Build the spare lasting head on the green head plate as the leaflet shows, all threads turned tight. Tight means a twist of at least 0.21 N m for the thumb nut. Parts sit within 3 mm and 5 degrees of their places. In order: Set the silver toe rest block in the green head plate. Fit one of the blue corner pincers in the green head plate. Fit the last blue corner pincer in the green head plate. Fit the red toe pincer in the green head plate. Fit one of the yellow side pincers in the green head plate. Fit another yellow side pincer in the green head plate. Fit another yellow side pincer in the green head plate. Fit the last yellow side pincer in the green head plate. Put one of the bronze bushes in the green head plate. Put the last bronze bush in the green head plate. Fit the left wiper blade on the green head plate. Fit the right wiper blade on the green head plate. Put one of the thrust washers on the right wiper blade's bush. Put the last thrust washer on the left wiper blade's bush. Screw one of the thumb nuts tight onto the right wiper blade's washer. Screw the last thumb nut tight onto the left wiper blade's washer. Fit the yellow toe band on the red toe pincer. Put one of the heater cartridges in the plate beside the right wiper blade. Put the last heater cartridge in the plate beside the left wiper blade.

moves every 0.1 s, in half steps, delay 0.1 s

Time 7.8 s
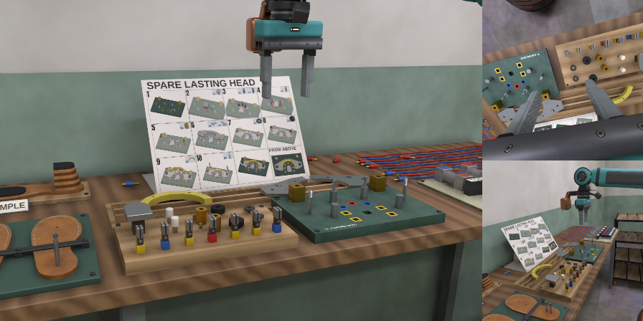C516 R512534461501600500406501465066

R375568482501498503500
R373568481501498503500
R373568480
R370568481
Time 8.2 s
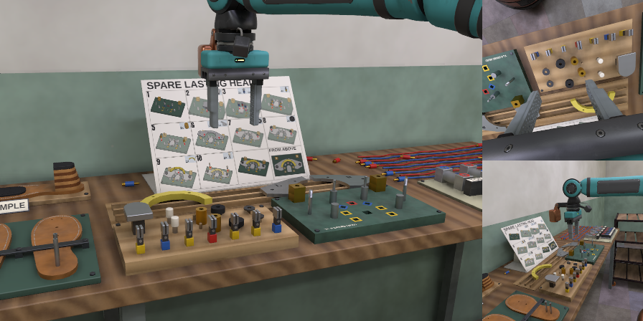C516 R488547458500600500406501465066

R370570483
R372568482
R377566481
R384564484
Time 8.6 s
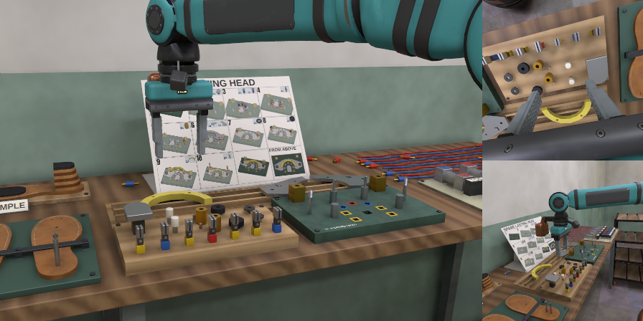C516 R464560455501600500406501465066

R409566487
R437566491
R469554492
R489538496
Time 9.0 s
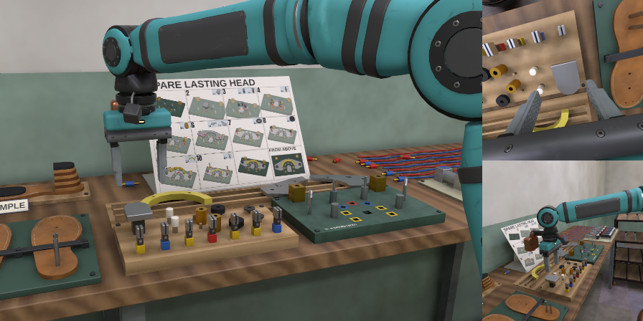C516 R453571453500600500406500465066

R499520497
R501506498500498500500
hold
hold
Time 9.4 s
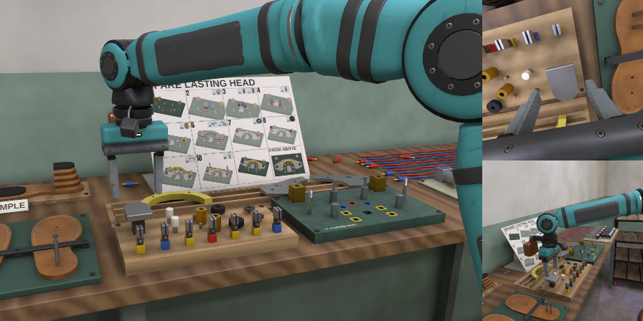C516 R453574453500600500407500464066

hold
R503510497
R503524499
R501536498
R501540498
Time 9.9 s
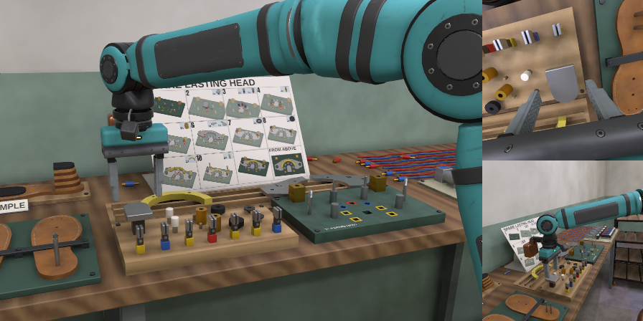C516 R453577453500600500407500464066

R501536496
R503526499
R501512498
R501504498500500500460
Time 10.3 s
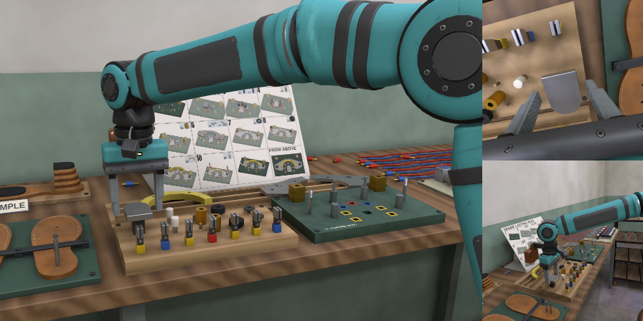C516 R453584453500600500407500464066

R501498498500500500460
R501498498500500500460
R503496499502500501460
R503494499502500501490
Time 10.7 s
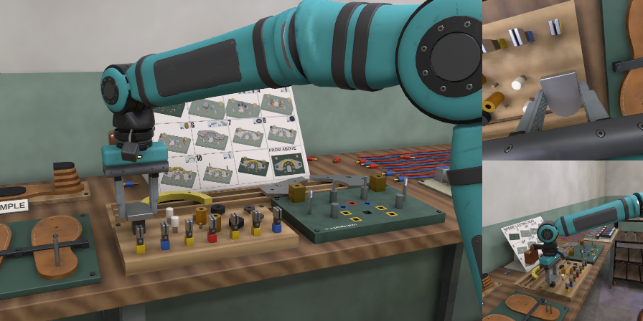C516 R453584453500600500407500464047

R501484498500500500490
R501468498500500500490
R501444496
R505426498
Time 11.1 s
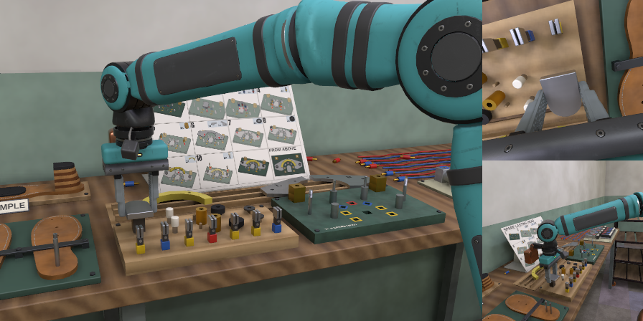C516 R453580453500600500407500464047

R523404502
R546400509
R585424520
R616462528
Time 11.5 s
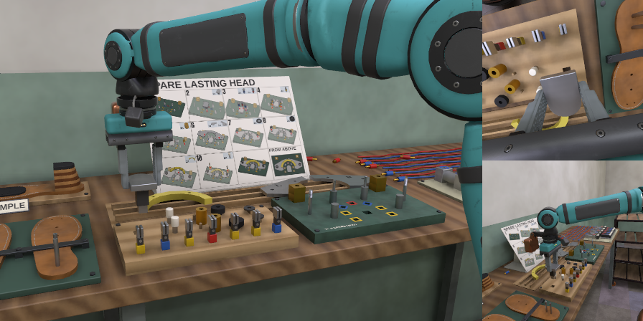C516 R458565455500600500407500464047

R635488533
R640494533
R640494533
R639496535
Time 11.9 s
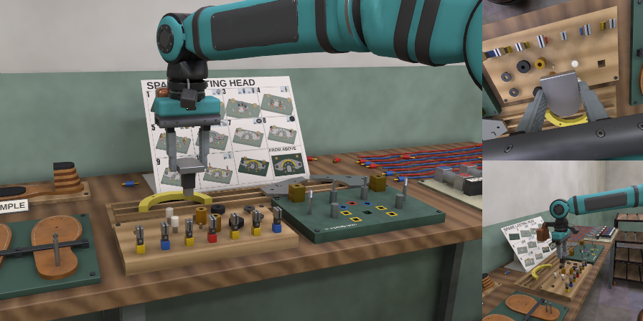C516 R482563461500600500407500464047

R641496535
R641496533
R641494533
R640494533
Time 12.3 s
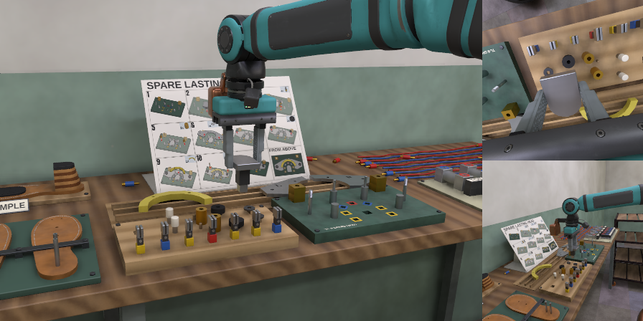C516 R508563468500600500407500464047

R639496535
R639496535
R641496535
R641496535
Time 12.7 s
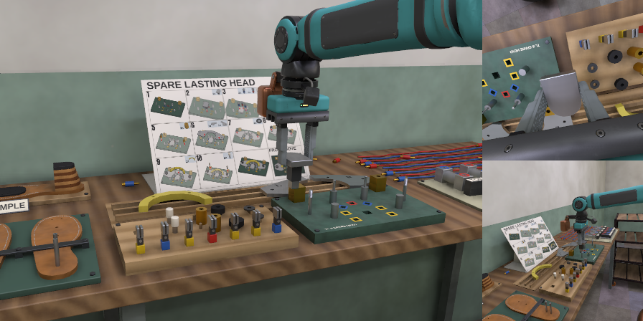C516 R537563475500600500407500464047

R641496535
R637498534
R620516529
R595538522
